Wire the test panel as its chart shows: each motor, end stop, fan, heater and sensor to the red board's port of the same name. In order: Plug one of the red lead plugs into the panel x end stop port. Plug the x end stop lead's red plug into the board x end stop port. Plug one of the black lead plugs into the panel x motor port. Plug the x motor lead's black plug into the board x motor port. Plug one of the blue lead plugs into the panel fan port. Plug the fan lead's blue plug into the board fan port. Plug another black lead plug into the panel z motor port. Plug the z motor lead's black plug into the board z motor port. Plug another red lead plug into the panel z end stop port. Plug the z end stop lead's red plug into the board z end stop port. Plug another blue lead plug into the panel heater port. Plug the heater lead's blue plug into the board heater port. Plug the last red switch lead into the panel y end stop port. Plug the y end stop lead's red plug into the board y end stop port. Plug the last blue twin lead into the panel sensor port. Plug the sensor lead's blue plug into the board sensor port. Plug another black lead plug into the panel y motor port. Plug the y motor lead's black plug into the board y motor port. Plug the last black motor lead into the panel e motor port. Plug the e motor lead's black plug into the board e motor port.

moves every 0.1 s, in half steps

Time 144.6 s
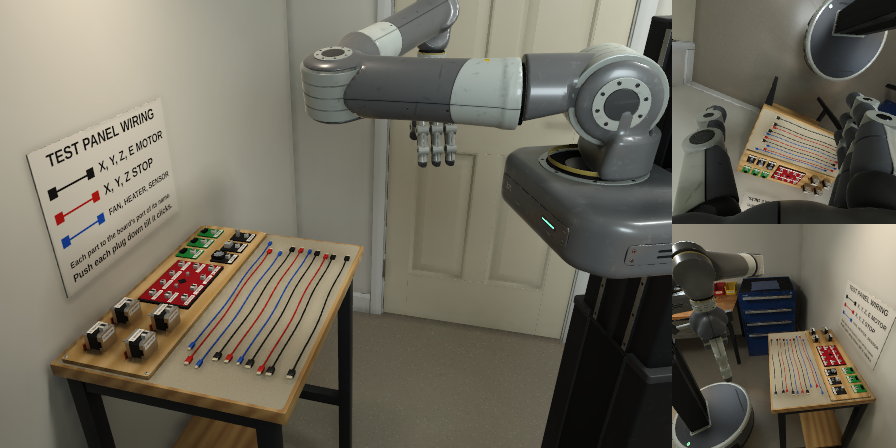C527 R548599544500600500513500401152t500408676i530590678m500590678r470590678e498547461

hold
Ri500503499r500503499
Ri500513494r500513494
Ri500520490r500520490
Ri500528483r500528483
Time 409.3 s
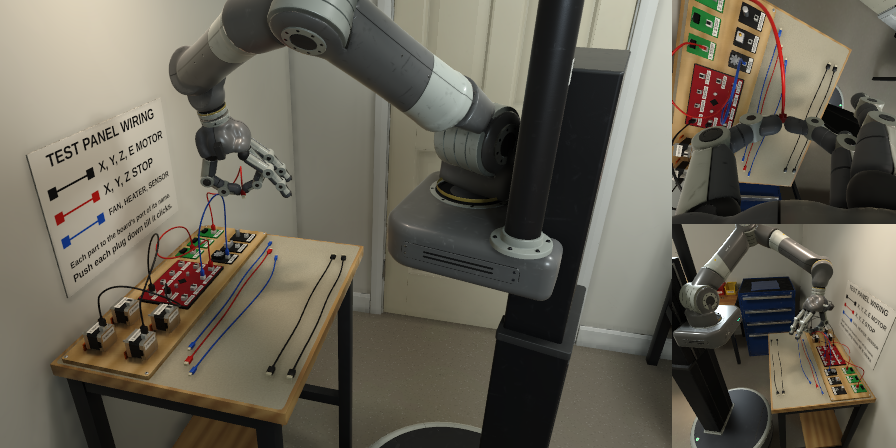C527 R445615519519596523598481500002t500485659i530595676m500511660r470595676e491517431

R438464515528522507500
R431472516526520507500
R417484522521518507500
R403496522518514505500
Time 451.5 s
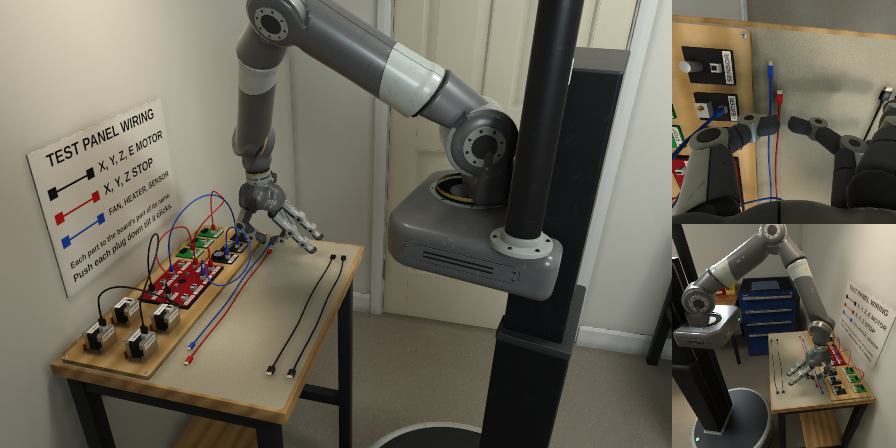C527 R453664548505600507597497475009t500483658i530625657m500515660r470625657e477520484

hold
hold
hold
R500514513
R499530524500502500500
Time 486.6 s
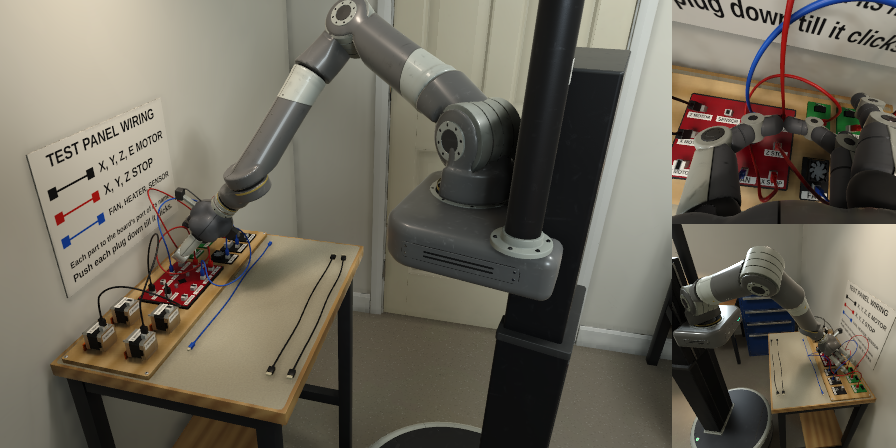C527 R404661530434573518517492598000t500487658i530595676m500510660r470595676e508536549

R498506499e493502496
R496512498e485504490
R490510497e484500487
R486504502e483494485
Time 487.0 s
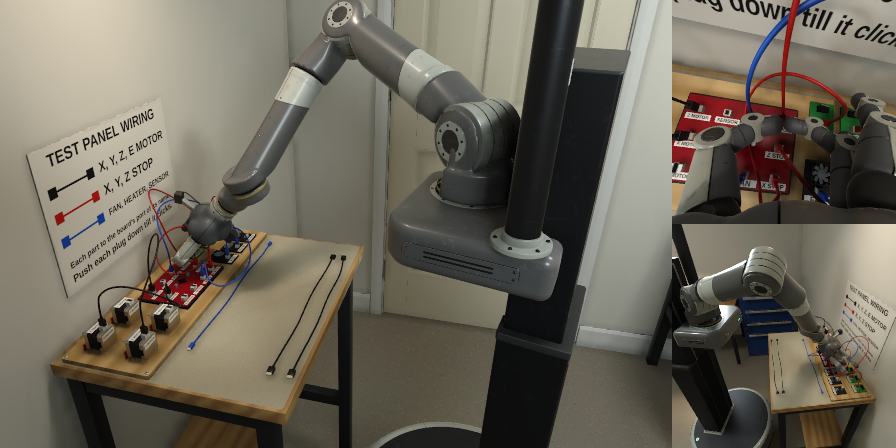C527 R402662530434573517517492598000t500487658i530595676m500510660r470595676e505537547

R490500502
hold
hold
R497502501
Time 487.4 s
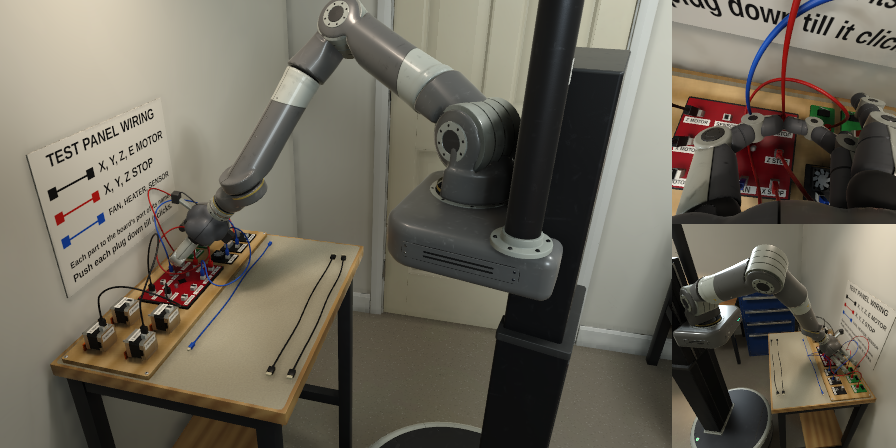C527 R401662530434573517517492598000t500487658i530595676m500510660r470595676e504536546

R496506503e492500494
R499508502e492500494
R500506500499502497500e491496491
R504506500496504487500e473466457
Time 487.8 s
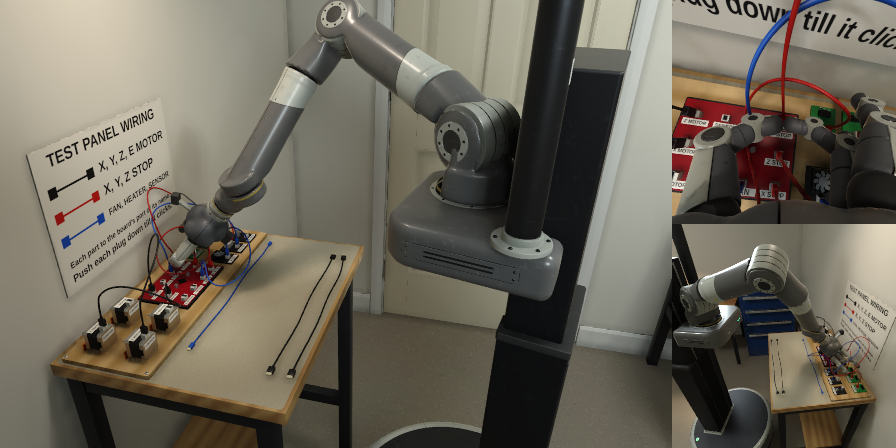C527 R401663530435574517517492598000t500487658i530595676m500510660r470595676e502536544

R506504501492506476500e452436414
R506504501492508476500e449436402
R504502500494508481500
R506502501495506484500e461464415
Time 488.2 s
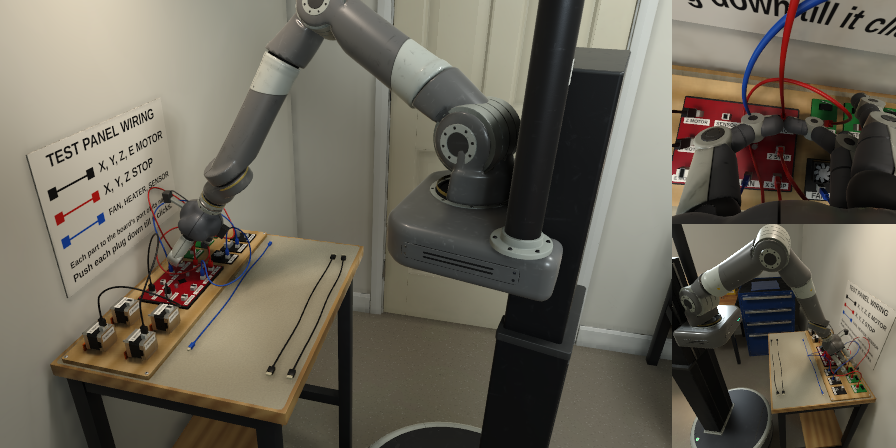C527 R401664530446582516520495598000t500487658i530595676m500510660r470595676e493524527

R506504501495504484500
R506504501495504484500
R506506501496504487500
R504504502497504487500
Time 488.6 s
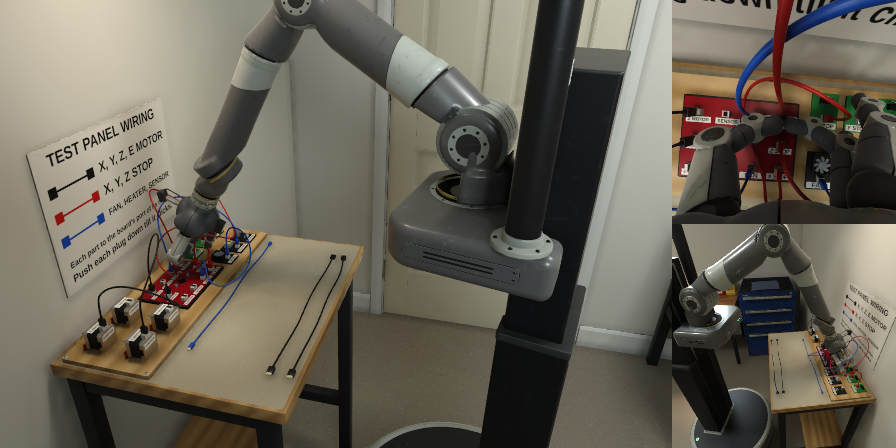C527 R402664530456589513523498597000t500487658i530595676m500510660r470595676e485519507

R502500501497504489500
R498500499498504490500
R500498500498504490500
R502500501497504487500
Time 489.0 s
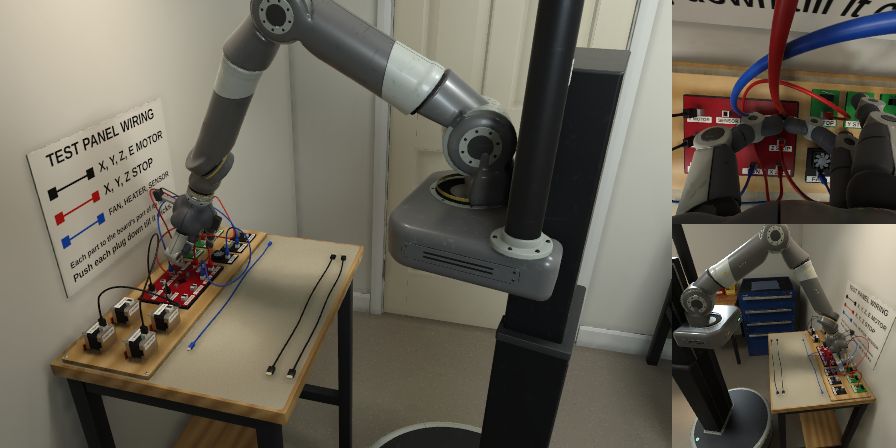C527 R403663530463592511526498597000t500487658i530595676m500510660r470595676e477521488

R503500499497504489500
R503500499499502493500
hold
hold
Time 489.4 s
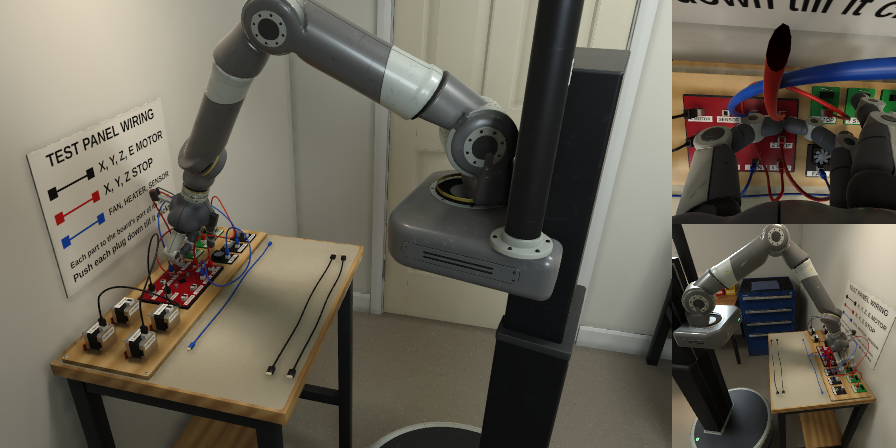C527 R403663530468594511527498596000t500487658i530595676m500510660r470595676e475523481

hold
R502502501
R503502499t500517488m500474481
R505504498t500519487m500472479
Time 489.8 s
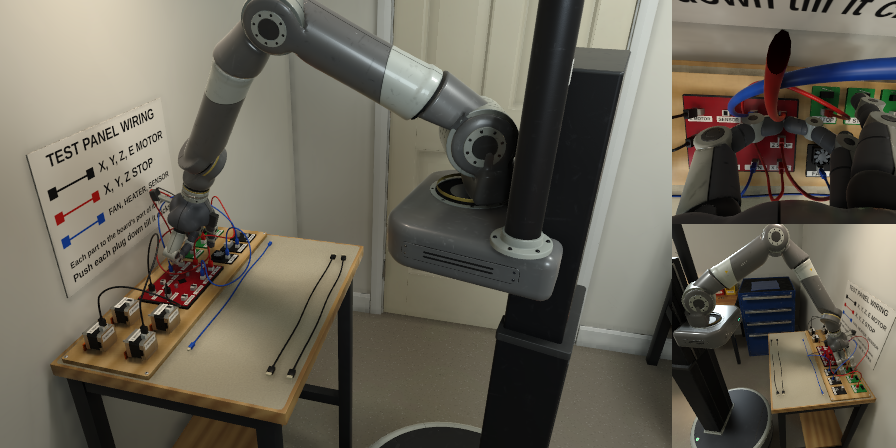C527 R403663530468594511527498596000t500487658i530595676m500510660r470595676e475523481

hold
R503508499
R502510501
R503512499
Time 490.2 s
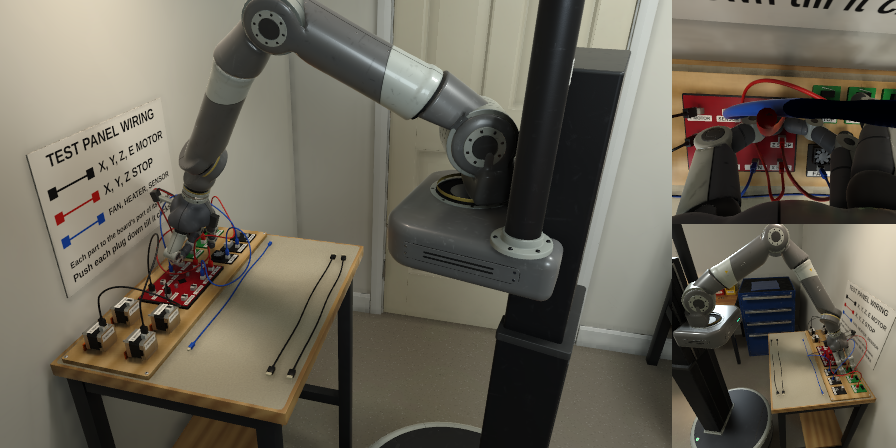C527 R403664530468594511527498596000t500487658i530595676m500510660r470595676e475523482

Ri500499501
hold
hold
R504512500
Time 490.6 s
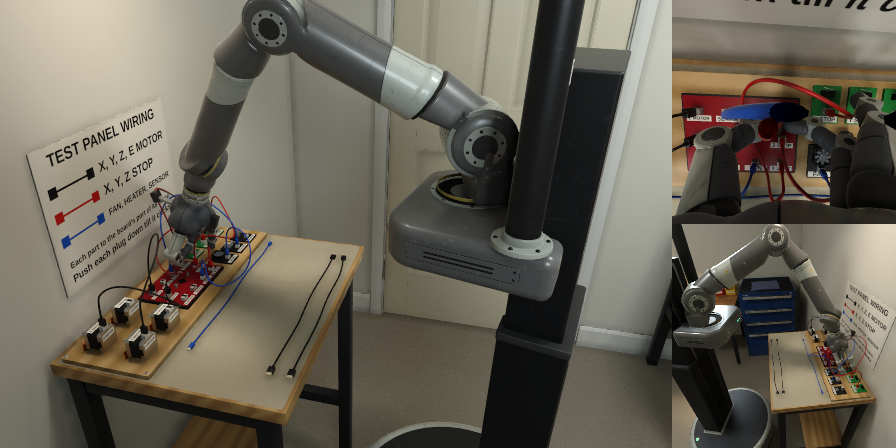C527 R403664530467594511527498596000t500487658i530595676m500510660r470595676e475523482

R504514500
R504516500
R504518500
hold
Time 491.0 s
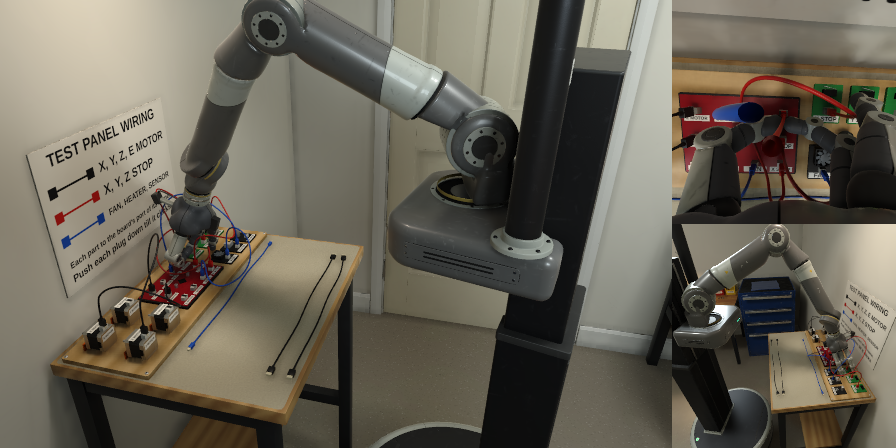C527 R404665530467594511527498596000t500487658i530594677m500510660r470595676e475524483

hold
R502504501
R502496501
hold
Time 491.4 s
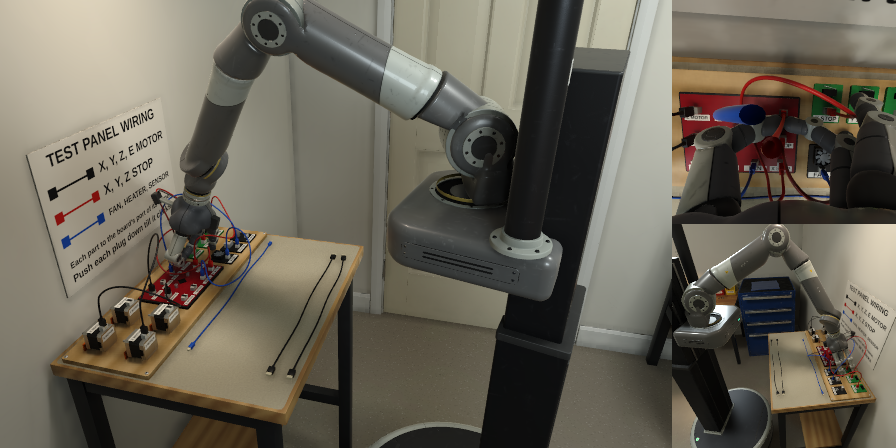C527 R404665530468594511527498596000t500487659i530594677m500510661r470595676e475524482

R502496501
hold
hold
R500498500t500510494m500484491
R500500500t500500499m500499500
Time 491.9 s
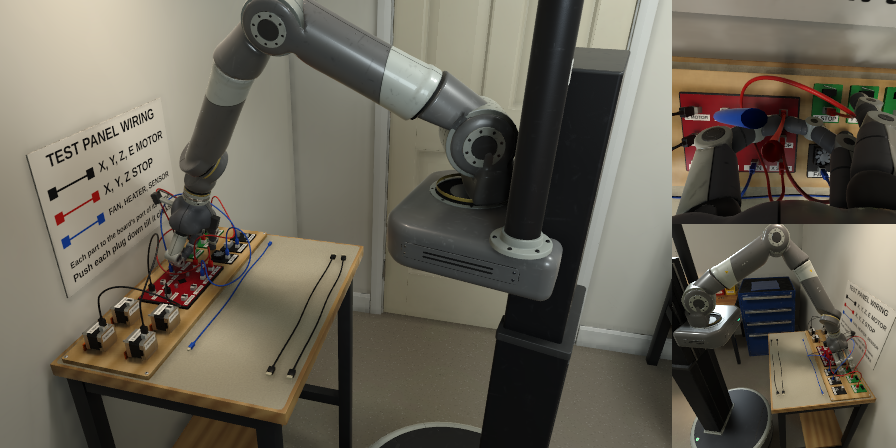C527 R404665530468594511527498596000t500487659i530594677m500510661r470595676e475524482

R502500501t500498500m500501500
Rt500497500m500503500
R504496500t500496500m500505500
R506490496t500497500i500509496m500504500r500508496
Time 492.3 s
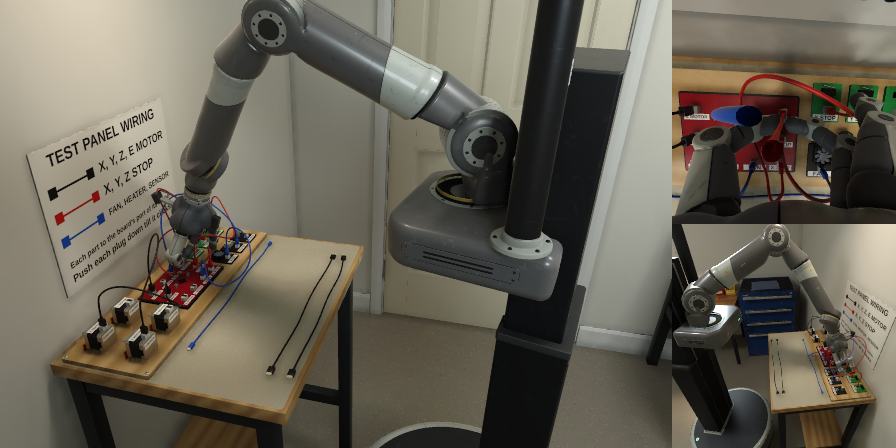C527 R404665530468594511527498596004t500485659i530594677m500512661r470595676e475523482

R508474493t500499499i500517491m500502499r500519490
R512460486i500521487r500520488
R515444467i500519487r500518488
R518432448i500513490r500512491
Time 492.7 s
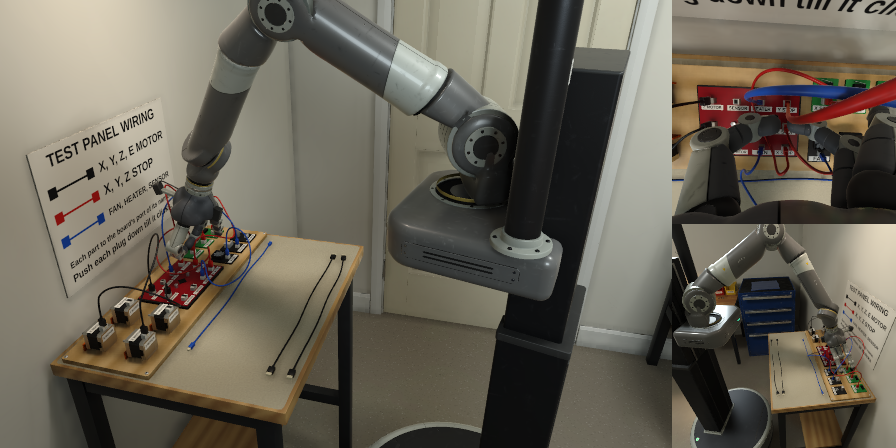C527 R407656526468594511527498596007t500484658i530615665m500514660r470616664e479516478

R528430440500504500500i500508493r500508493
R539434437498506499500i500504497m500499500r500504496
R545436438497508496500i500505496r500502498
R551440441497510496500r500503497
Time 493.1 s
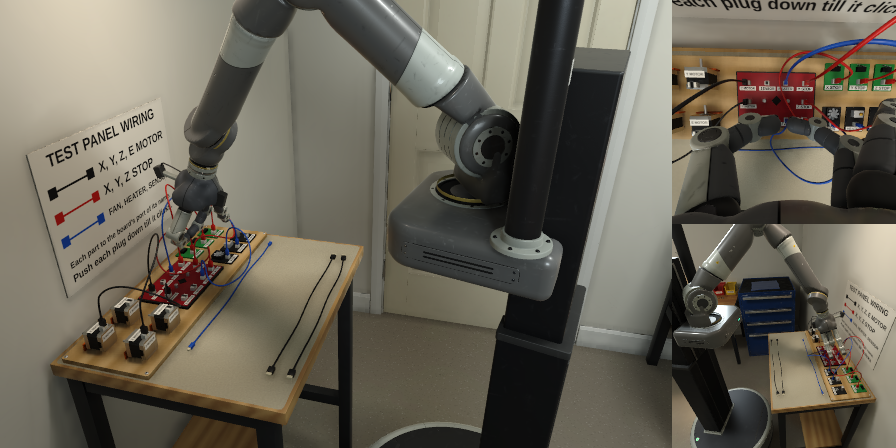C527 R413643514468594511530499595006t500484658i530622660m500514660r470620661e491504465

R554452456497516496500i500502498r500503497
R554466474495524497500r500505496
R552478491493530496500i500502498r500503497
R551486502494532495500
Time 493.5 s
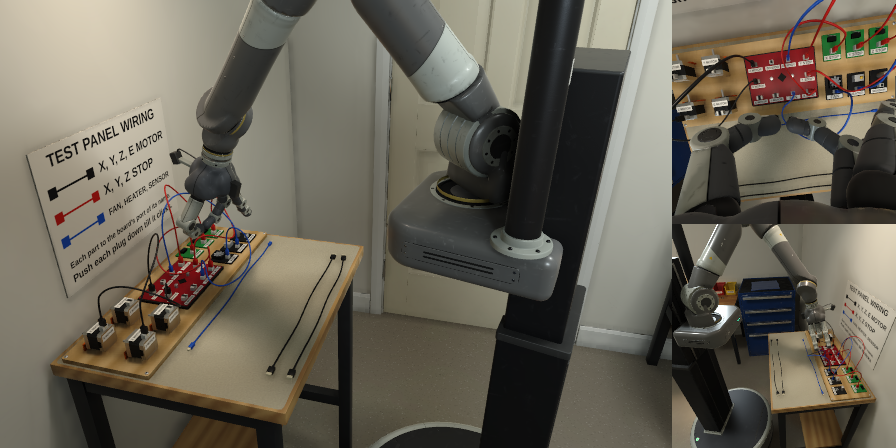C527 R426633506471595513547502588006t500484658i530623659m500513660r470621660e501496456

R549488505494534495500r500505496
R550490508494536495500r500503497
R552492509493534496500
R552492509493534496500r500505496
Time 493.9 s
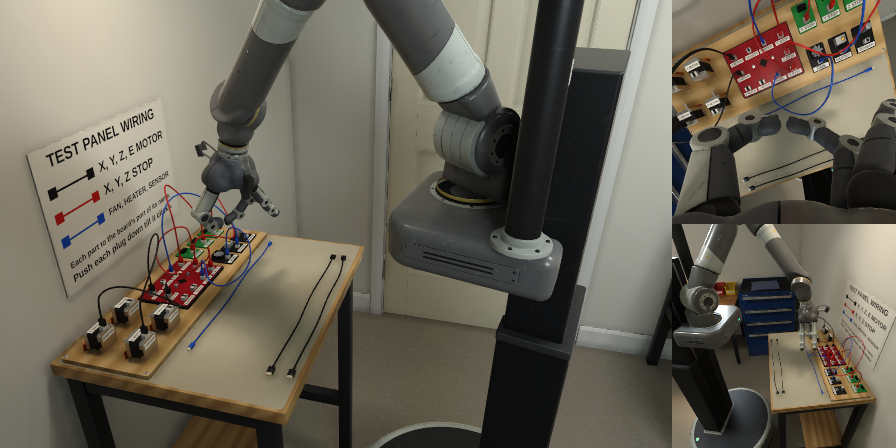C527 R437630507477596515568505573006t500484658i530623659m500513660r470619662e506494451

R552490509494534495500r500503497
R551492510494534495500
R546496515493534496500r500505496
R540498523495534497500r500505496
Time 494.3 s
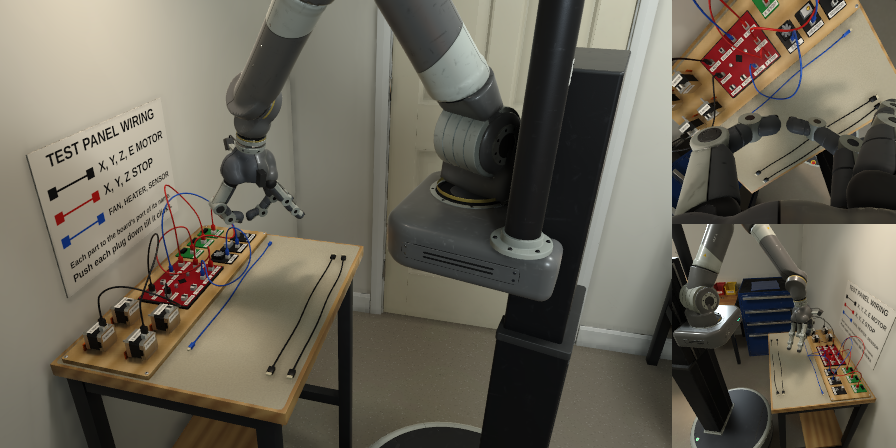C527 R448629510483598514585507552006t500484658i530623659m500513660r470619662e509493449

R535506536494534495500
R529516553494534495500r500503497
R522526570493534496500
R516530578493534496500
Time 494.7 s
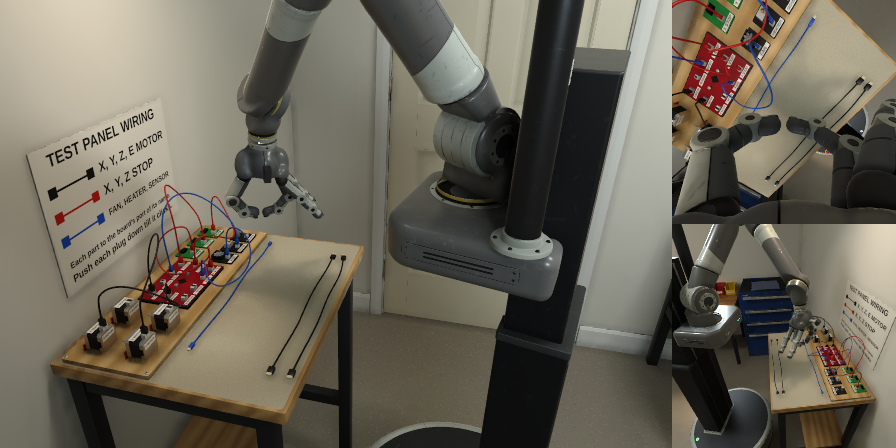C527 R455632521490599513596506528006t500484658i530623659m500513660r470624658e503496452

R514530582493534496500r500501499
R512530581495534497500
R512532581495534497500
R511532580494534499500
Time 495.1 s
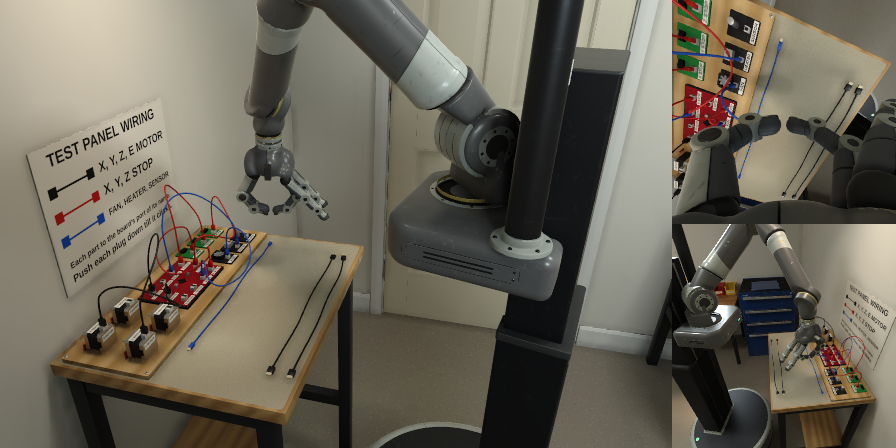C527 R459639538496599510600504501006t500484658i530623659m500513660r470624657e490504464

R504540574494532499500
R496550565495528497500
R480566553496520498500
R469576543500512500500
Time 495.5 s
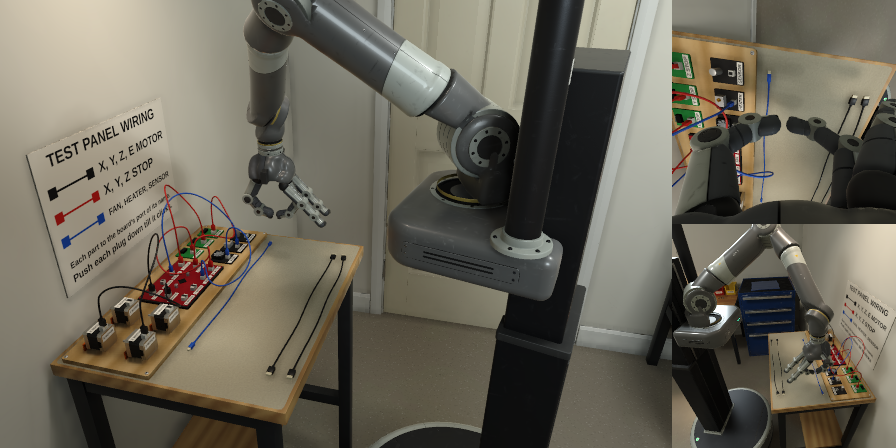C527 R457650553499600506598502480006t500484658i530623659m500513660r470625657e479517477

R471568530500508500500
R476554521
R482536513501502503500
R489520508501502503500
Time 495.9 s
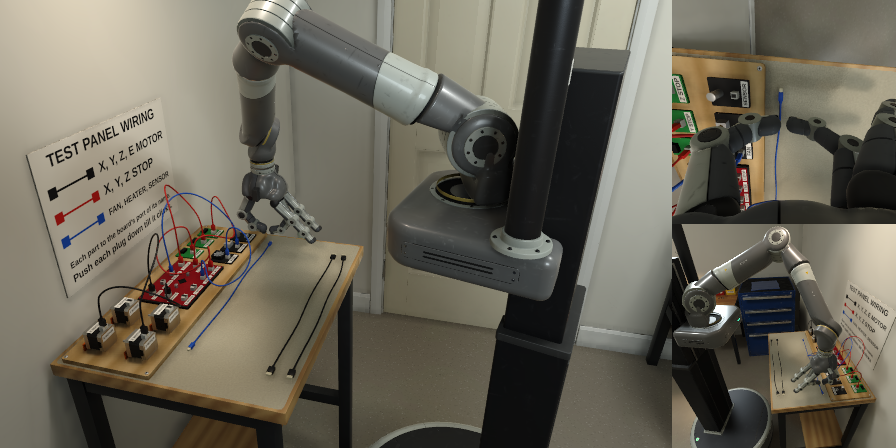C527 R452663558500600505597501476006t500484658i530623659m500513660r470625657e473528483

R496508503
hold
hold
hold
